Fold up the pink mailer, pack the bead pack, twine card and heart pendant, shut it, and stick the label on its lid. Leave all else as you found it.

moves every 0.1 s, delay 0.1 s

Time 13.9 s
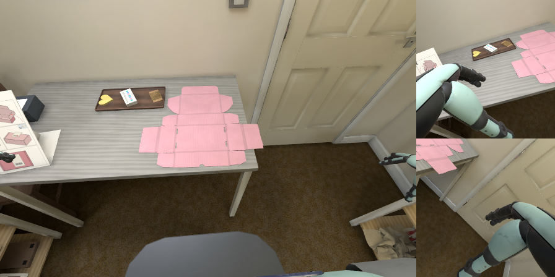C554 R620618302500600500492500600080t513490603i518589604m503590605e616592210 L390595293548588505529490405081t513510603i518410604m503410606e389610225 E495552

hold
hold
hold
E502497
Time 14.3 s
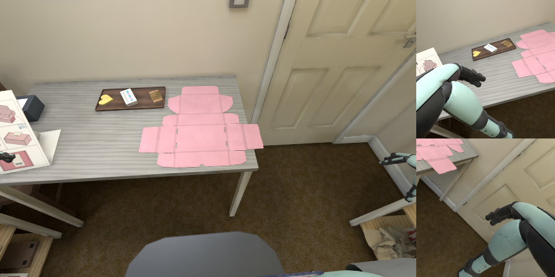C554 R620618302500600500492500600080t513490603i518589604m503590605e616592210 L390595293548588505529490405081t513510603i518410604m503410606e389610225 E495552

E508483
E516466
E519460
hold
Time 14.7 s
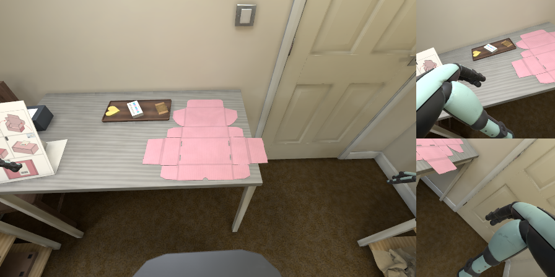C549 R622620296500600500496500600080t513490603i518589604m503590605e615594204 L393596297548588503525490404081t513510603i518410604m503410606e389612228 E498547

hold
hold
hold
hold
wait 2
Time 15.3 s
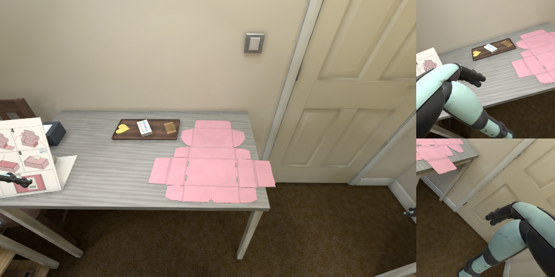C544 R625621291500600500500500600080t513490603i518589604m503590605e614596199 L395598300548588501521490403081t513510603i518410604m503410606e389613231 E500543

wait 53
R492500514500498500500 L506503514501503503500
R482501529500496499500 L514508530502506506500
R475501543500495498500e512506538 L520513546502509508500e515508539
R470502552501494499500e511509549 L524517556503512510500e525510550
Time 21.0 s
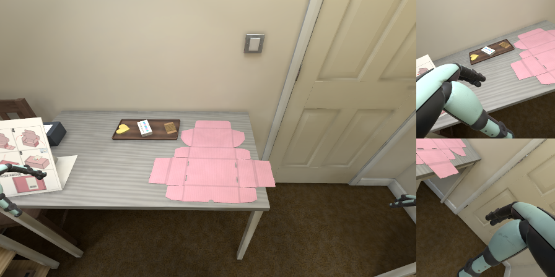C544 R619622300501600500496500600080t513490603i518589604m503590605e616596205 L399601309543590500515492401081t513511603i518410604m503410606e391615238 E500543

R466502556501493499500e509508555 L527518560504513511500e539512557
R465502557501493498500e504508559 L529518561504512512500e549510557
R466501556502493498500e498508560 L529517559504512512500e552504552
R465500554502493499500e491509560 L528517557505513512500
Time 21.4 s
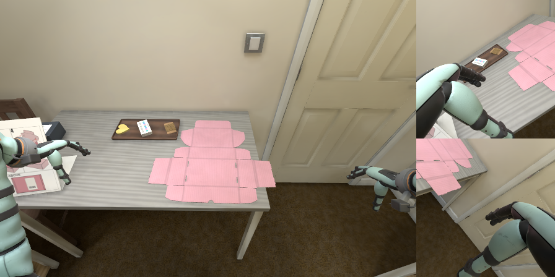C545 R605624324504600500486500599080t513490603i518589604m503590605e620599228 L410609334527596497497497400081t513511603i518410604m503410606e406619261 E500543

R465500553502493499500e484509560 L528517557505513512500
R465500554502493499500e479507559 L528518558505512512500
R464501555502492499500e474504557 L527518558505512512500
R463501555502492498500e470501556 L527518557505513512500
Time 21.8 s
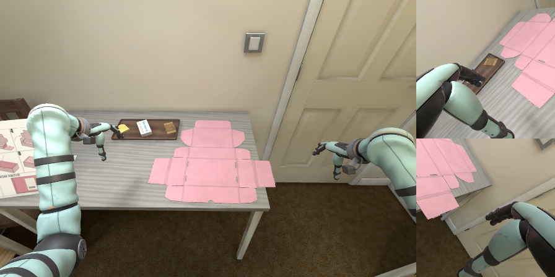C545 R588625351506600502473500596080t513490603i518589604m503590605e611603261 L423619364507600498474500403081t513511603i518410604m503410606e422613281 E500543

R463501555502493498500e467497554 L526519555506512511500
R464501554502493499500e464493552 L524519551506511510500
R465501552502493499500e462489549 L517518537504508507500
R468503548502494498500e461485543 L509518520503505504500
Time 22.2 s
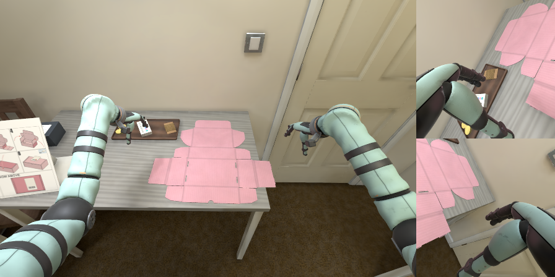C545 R573627376508600503463500593080t513490603i518589604m503590605e596599284 L433628385493600503459499409081t513511603i518410604m503410606e426602293 E500543

R476508534502495498500 L503511508503502502500
R485510519502497499500
R493507507 L500499497501500500500
R498502500
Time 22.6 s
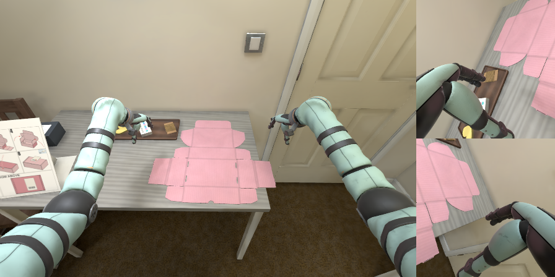C545 R566631386510599505459500591080t513490603i518589604m503590605e587596292 L434632388491599505457501410081t513511603i518410604m503410606e427601294 E500543

hold
hold
hold
hold
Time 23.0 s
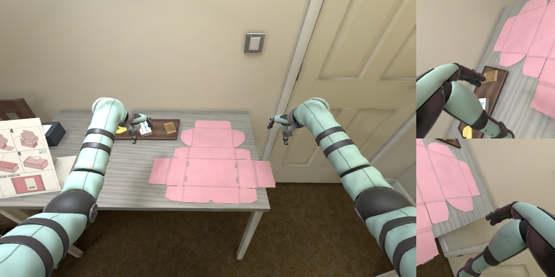C545 R566631387509599505459499591080t513490603i518589604m503590605e586596293 L434632388491599505457501410081t513511603i518410604m503410606e426601294 E500543

R499497499
R499497498 L500497498
R499497498
L500498498
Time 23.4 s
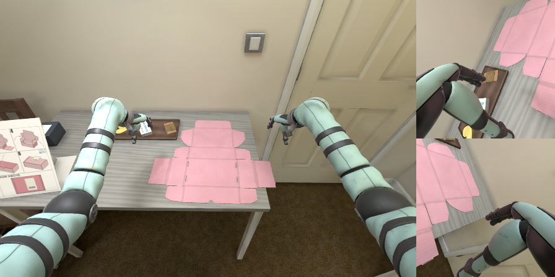C545 R566631387509599505459499591080t513490603i518589604m503590605e586596292 L434631388491599505457501410081t513511603i518410604m503410606e426601294 E500543

hold
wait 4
R500499498 L500499498
R500503498e499503502 L500503499e498503502
R500509499e500510502 L500509499e496509502
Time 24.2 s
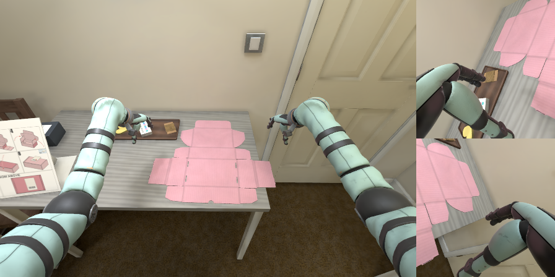C545 R566631387509599505459499591080t513490603i518589604m503590605e587596292 L434632388491599505457501410081t513511603i518410604m503410606e426602294 E500543

R500516499e501517503 L499516499e496518502
R500520499e501521503 L499521499e497522502
R500523499e501523502 L500524499e497523502
R500522499500500500500e501522503 L500522499e497522502
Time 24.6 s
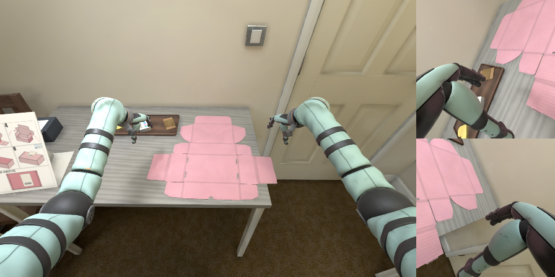C546 R566632384509599505459499591080t513490603i518589604m503590605e587598291 L434633386491599505457501410081t513511603i518410604m503410606e424603292 E500543

R500519499e501521503 L500519498e498522503
R500516499e502520503 L500516498e498521503
R500516498e502520503 L500517499499500500500e498520504
R500517498e502521503 L499516499e498521504
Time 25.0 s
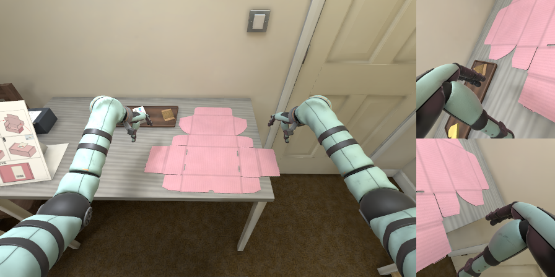C547 R566632382509599505459499591080t513490603i518589604m503590605e588597288 L434633383491599505457501410081t513511603i518410604m503410606e423603289 E500543

R499517499e503521504 L499516499e497523503
R500519499e503522504 L500519499e496524502
R500518499e503522504 L500519499e496524502
R499517499e503522504 L500518498e496524502
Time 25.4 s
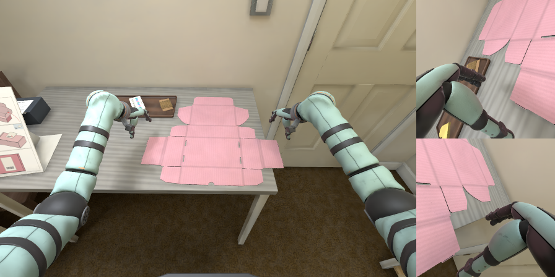C549 R566632378510599505459499591080t513490603i518589604m503590605e590597285 L434632379491599504457500410081t513511603i518410604m503410606e422604286 E500543

R499516499e504521504 L500517498e496524503
R500517498e505521504 L500516499e495524503
R500515498e505521504 L500515499e494523504
R500511499e506519505 L500511499501500500500e493522504
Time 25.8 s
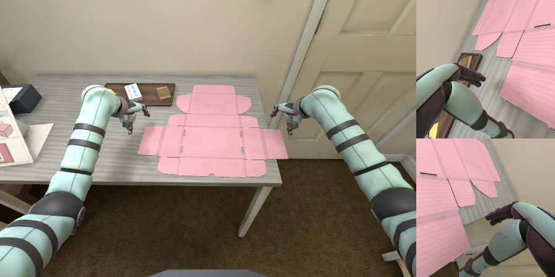C551 R565629372510599505459499591080t513490603i518589604m503590605e594598280 L434630373491599504457500410081t513511603i518410604m503410606e419606281 E500543

Re506511505 L500504499e493514504
L500499499e496503503
hold
hold
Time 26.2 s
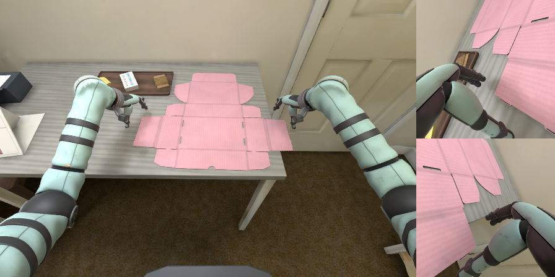C553 R566625369510599505459499591080t513490603i518589604m503590605e596595277 L434626370491599505457501410081t513511603i518410604m503410606e417604278 E500543

L500500498
hold
hold
R500499499
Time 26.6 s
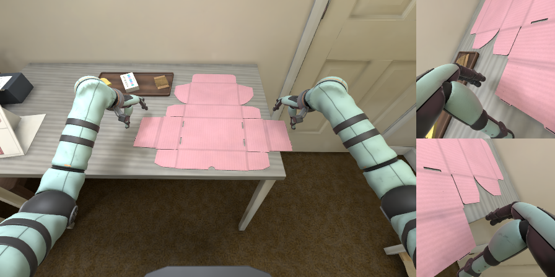C552 R566626369509599505459499591080t513490603i518589604m503590605e596595278 L434626370491599505457501410081t513511603i518410604m503410606e417604279 E500543

hold
hold
hold
hold
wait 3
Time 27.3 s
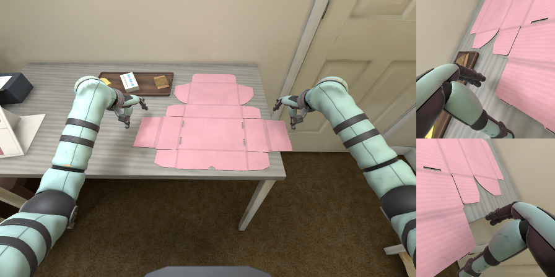C552 R566626369509599505459499591080t513490603i518589604m503590605e596595278 L434626370491599505457500410081t513511603i518410604m503410606e417604279 E500543

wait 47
R501500498 L501500500
R501503498 L502502501500501500500
R502504498 L502503501
R502504498500501500500 L502503500
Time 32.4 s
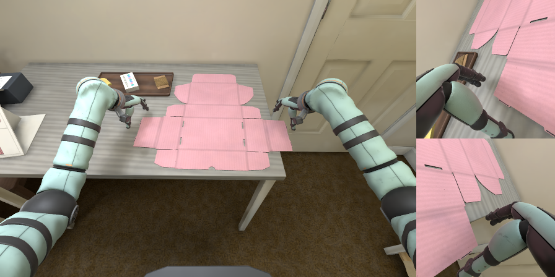C552 R566627369509599505459499591080t513490603i518589604m503590605e596595278 L435627371491599505456500410081t513511603i518410604m503410606e417604279 E500543

R502503498 L502503500
R502503498 L502503501501501500500
R502503498500501500500 L502503501
R501504498 L502503501
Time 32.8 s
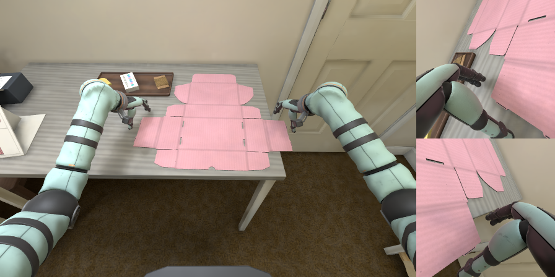C552 R567630368509599505460499592080t513490603i518589604m503590605e596597277 L436630372491599506455501411081t513511603i518410604m503410606e418604279 E500543

R500504498 L501503500
R500503498 L501503499
R500503499 L501504499
R500504499 L500504499500501499500
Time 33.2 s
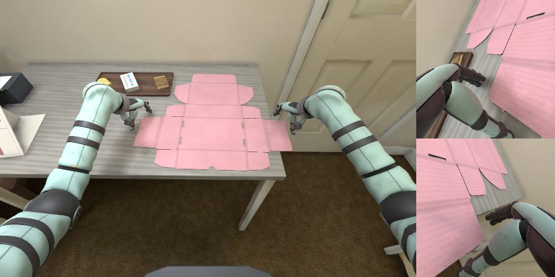C552 R567632368509599505460499592080t513490603i518589604m503590605e596597276 L437632372491599506455501411081t513511603i518410604m503410606e418604279 E500543

R500504499 L499504499
R500504499 L499504499500500500500
R500504499 L500505499
R500498499 L500498499500500500500
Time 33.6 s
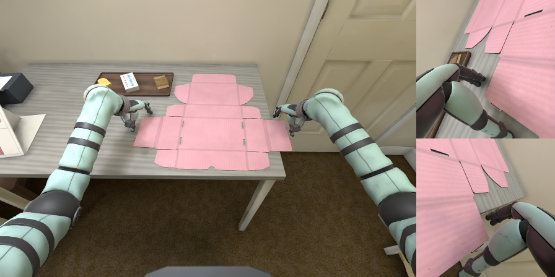C552 R567634368509599505460499592080t513490603i518589604m503590605e595598276 L436634373492599506455502411081t513511603i518410604m503410605e418605279 E500543

L499498499499500500500
R499497500
hold
hold
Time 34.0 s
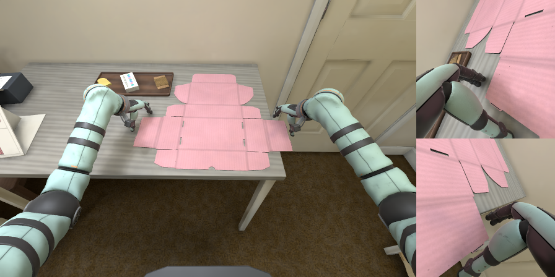C552 R567634368509599505460499592080t513490603i518589604m503590605e595598276 L436633372492599506455502411081t512511603i518410604m503410605e418605279 E500543

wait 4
Lm501501499
hold
hold
Lm500501500
Lm500500501
R497498496 L502499497
R492498492 L504500495
R493499492 L505501494499499501500
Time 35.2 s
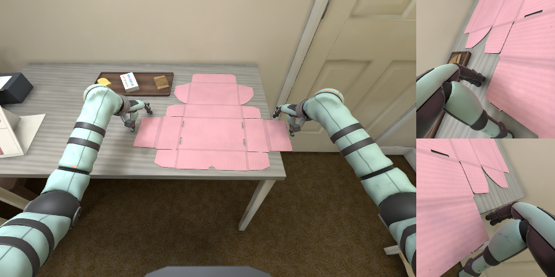C552 R567634368509599505460499592080t513490603i518589604m503590605e595598275 L437633372492599506455501411081t512511603i518410604m504410605e418605279 E500543

R497499496 L505501493m500501500
R498499497500500501500 L504502493
R498498494 L502501492
R499498489i502500500 L500501487m502503501
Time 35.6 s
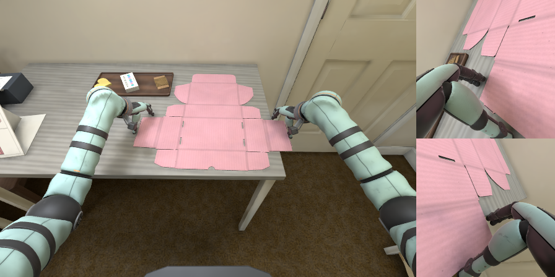C552 R565634366509599505461499592080t513490603i516589604m503590605e596599274 L439634370491599506456501410081t512511603i518410604m502408604e419606277 E500543

R499498483i503500500 L499501481i500501500m502504501
R498498477500499500500 L499501475t501500500
R498499473i503501500 L499501470m501505501
R498499471500499500500 L499501467499499500500m501505502
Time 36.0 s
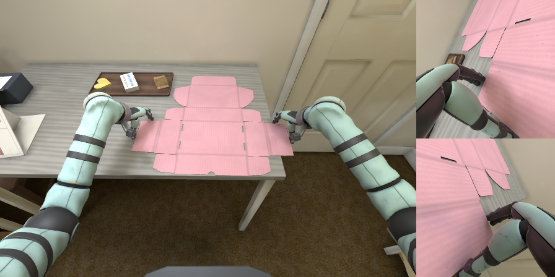C552 R565634359509599505461499592080t513490603i516589604m503590605e599601269 L439634362491599506456501410081t512511603i518411604m503408604e417611271 E500543

R497499469 L499501465t501500500m501505502
R497499468499498500500i504500500 L499501465
R497499469 L499501466m501506501
R497499473i505500500 L499501470498499500500
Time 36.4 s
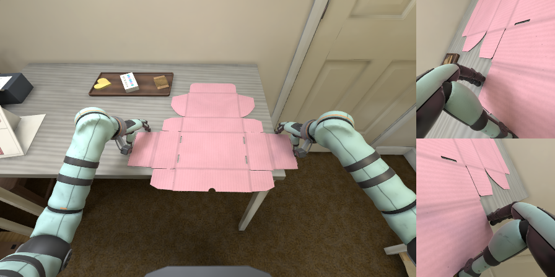C552 R565634346509599506460498592080t513489603i516589604m503590605e605604259 L439633348491599506457502410081t513510603i518411604m504409605e414617260 E500543

R497499477 L499501474t501499500
R497499482i505503499 L499501480e502506486
R497499487500498500500 L498501487t501498500
R497499493i506504499 L498502493
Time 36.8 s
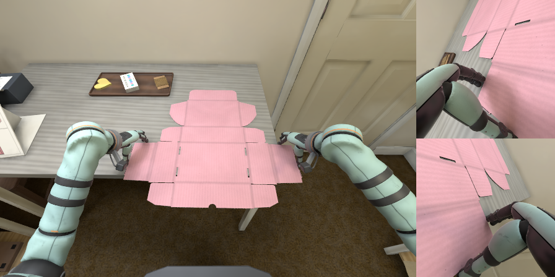C552 R565634336509599505460499592080t512489603i517587605m503590605e608604252 L439633337491599506457501410081t513510603i518411604m504411605e413621251 E500543

Ri506504499 L499502496t501498500
Ri506504499 Lt501498501
Ri507503499 Lt501497501m501504501
L498501499
Ri507503499 Li500502500
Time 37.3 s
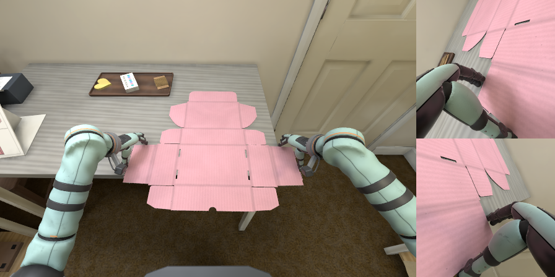C552 R565634335509599506460498591080t512489603i517588604m503590605e608604250 L439633336491599506457501410081t513508603i518410604m504410605e413621250 E500543

Lt502498500
Ri508504499 Li500503501
Li500505502
Li500507502
Li500508502
Li500509502
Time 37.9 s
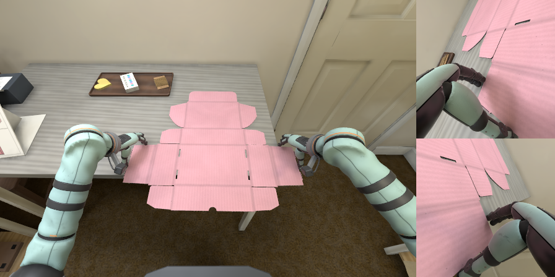C552 R565634335509599506460498591080t512489603i517589604m503590605e608604250 L439633336491599505457501410081t513507603i518412604m504410605e413621250 E500543

Ri508504499 Li500509502
Li500509502
Li500509502
Ri509504498 Li500509502m500503500
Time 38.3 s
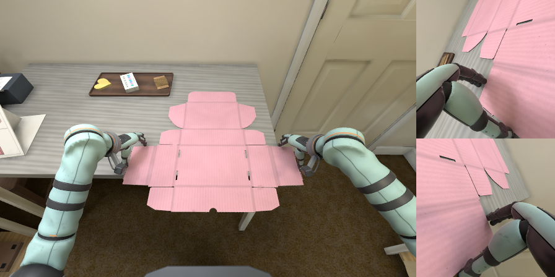C552 R565634335509599506460498591080t512489603i517589604m503590605e608604250 L439633336491599505457501410081t514507603i518417605m504411606e413621250 E500543

Lt500498501i500509502
hold
Lm500501500
Lt500498500m500498500
Lm500497500
Ri509505498
hold
Ri509506498
Lt501500500
hold
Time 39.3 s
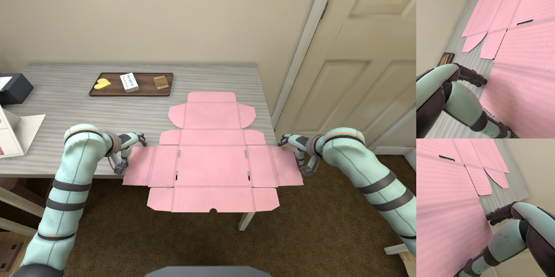C552 R565634335509599506460498592080t512489603i518589604m503590605e608604250 L439633336491599505457501410079t513506603i517418606m504411605e413621250 E500543

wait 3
Lt501499500
hold
hold
Lt502500500
Ri509505497
hold
Ri509504498
Ri508501500 Lt501499500
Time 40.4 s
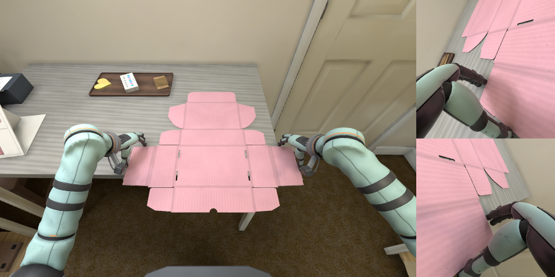C552 R565634335509599506460498592080t512489603i518589604m503590605e608604250 L439633336491599506457501410080t514507603i517418606m504411605e413621250 E500543

Ri508499501
Ri508498501
Ri508497501
Ri508496501
Ri507495501
Ri507495501
R496499498499498500500i506495501
Ri505495501
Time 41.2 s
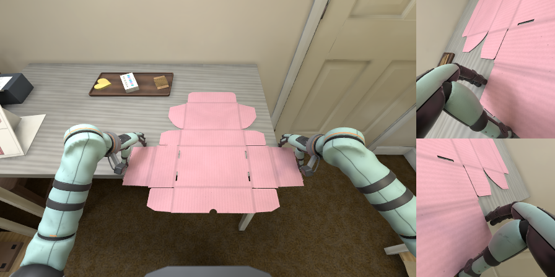C552 R565634335509599506460498591080t512489603i519584605m503590605e608604250 L439633336491599506457501410080t514507603i517418606m504411605e413621250 E500543

Ri505495501 Li501507501
Ri504496501
Ri503496501
Rt501501501
Ri502497501 Li500508501
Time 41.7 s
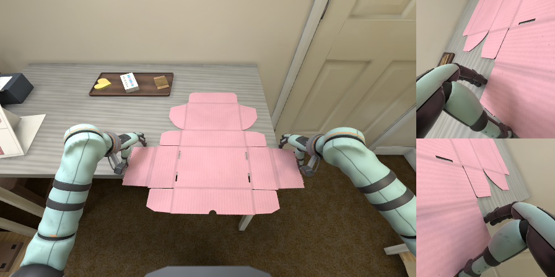C552 R564634335509599506459498591080t512489603i520579606m503590605e609604250 L439633336491599506457501410080t514507603i518418606m504411605e413621250 E500543

Rt501502501
Lt500499500
Ri501499500
hold
Ri501500500
Ri501500500
Rt502502501i501500500
Ri500501500
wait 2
R498499500i500501500 Li500508501
Rt502502501 Lt501500500
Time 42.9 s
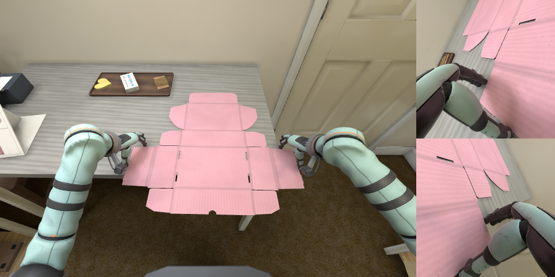C552 R564634335509599505458499591080t513489603i518578607m503590605e609604250 L439633336491599506457501410079t513506603i518418606m504411605e413621250 E500543

Ri500502499
hold
Ri500503499 Li499508502
Ri500501500
Rt502502501i500500501
Li500507501
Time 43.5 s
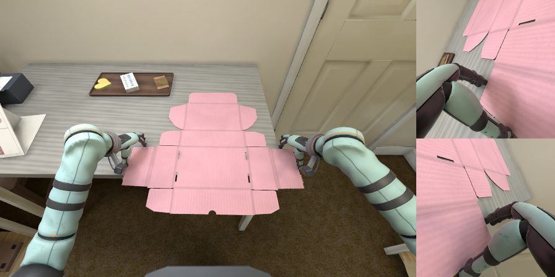C552 R564634335509599505458499591080t513490603i517579606m503590605e609604251 L439633336491599506457501410079t513507602i517419606m504411605e413621250 E500543

Ri501502500 Li500506501
Li500505500
Ri501503499
Ri501504499 Li500504500
Ri501505499
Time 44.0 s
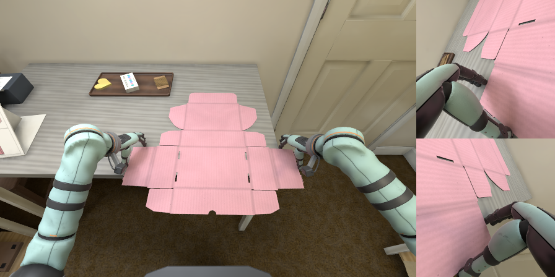C552 R564634335509599505458499591080t513490603i517579606m503590605e609604251 L439633336491599505457501410080t513507602i517418606m504411605e413621250 E500543

Ri501505499 Li500505501
Li500506502
Li500507502
Ri501505498
Li500506501
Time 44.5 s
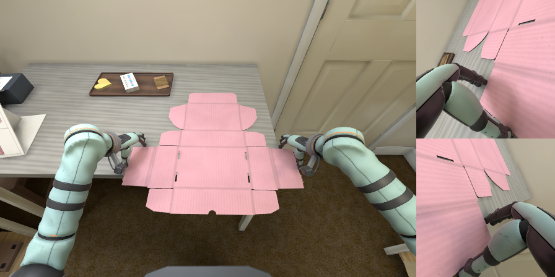C552 R564634335509599505458499591080t513490603i517581606m503590605e609604251 L439633336491599505457501410079t513507602i517419606m504411605e413621250 E500543

Li500505500
Rt501501500i501504499 Li501504500
Ri501503500
Ri501502500
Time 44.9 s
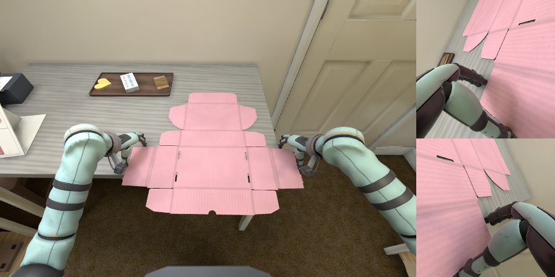C552 R564634335509599505458499591080t513490603i517582605m503590605e609604251 L439633336491599505457501410080t513507602i517418606m504411605e413621250 E500543

Ri502501500
Li500505501
Ri502500500
Rt501500500i502499500 Lt502500500i500506501
Ri502499501
Ri502498501
Li500507501
Rt501501500i502500500 Lt501499500
hold
Rt501502500i501502499
Li500507501
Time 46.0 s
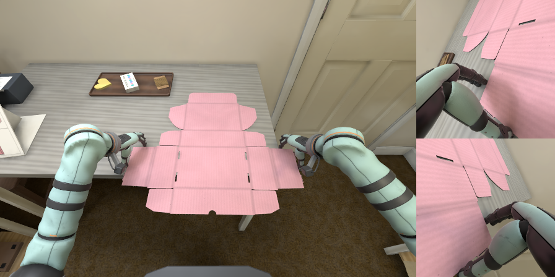C552 R564634335509599505458499591080t513491603i517580606m503590605e609604251 L439633336491599506457501410080t513507602i517419606m504411605e413621250 E500543

Rt502502501
Rt502503501
Rt502504501i501501500
hold
Rt502502500i501500501
hold
Ri501499501
Rt502501500i501499500
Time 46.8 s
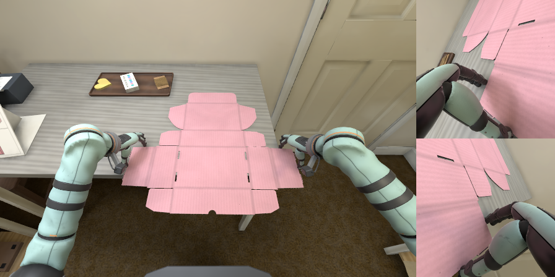C552 R564634335509599505458499591079t513493603i517580607m503590605e609604251 L439633336491599506457501410080t513507602i517419606m504411605e413621250 E500543

Rt502502500i501500499
Ri501501499
Lt502500500
Ri501502500
Rt502501501i501501500
hold
Ri501500500
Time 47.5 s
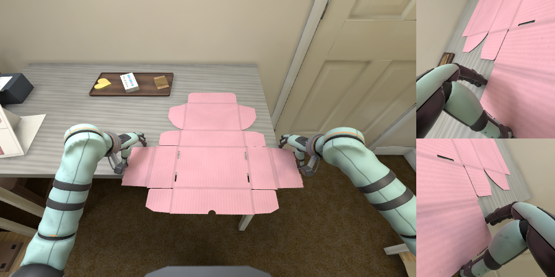C552 R564634335509599505458499591079t513493603i517580606m503590605e609604250 L439633336491599505457501410080t514507602i517419606m504411605e413621250 E500543

Rt502502500
Rt502501500
Ri501499501
Rt502501500
Ri501500500
hold
Ri501501499 Lt503499501
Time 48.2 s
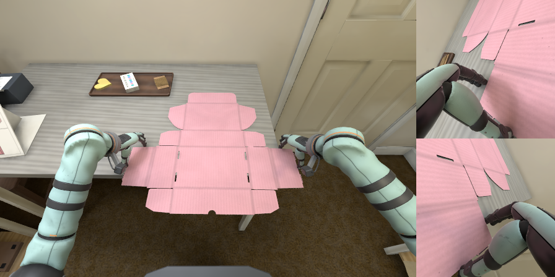C552 R564634335509599505458499591079t513493603i517580606m503590605e609604251 L439633336491599505457501410080t514507602i517419606m504411605e413621250 E500543

Ri501502499
Ri501502500 Lt503499500
Ri501500501
hold
Ri501501499
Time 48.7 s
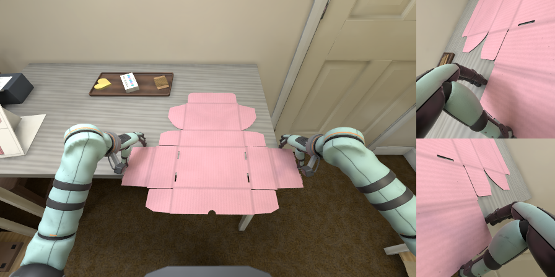C552 R564634335509599505458499591079t513493603i517580607m503590605e609604251 L439633336491599505457501410080t514507602i517419606m504411605e413621250 E500543

Rt502501500i501502499
hold
hold
hold
hold
hold
Ri501501500
hold
hold
hold
hold
hold
hold
hold
hold
hold
hold
hold
hold
hold
hold
hold
hold
Rt503501500
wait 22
Ri501500500
hold
hold
hold
hold
hold
hold
hold
hold
hold
hold
hold
hold
R500485501 L498489500
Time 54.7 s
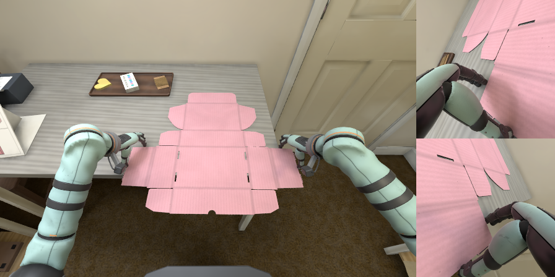C552 R564634335509599505458499591078t514494603i517580606m503590605e609604251 L439633336491599505457501410080t514507602i517419606m504411605e413621250 E500543

R501470502 L498474501
R500458502t501499501i500503500e506485515 L500460502t500501501i500498500
R499453502t498497501i500507499 L503453501t497503502i500489499
R497459501t497497500i500508498 L505458500t497503501i500487498
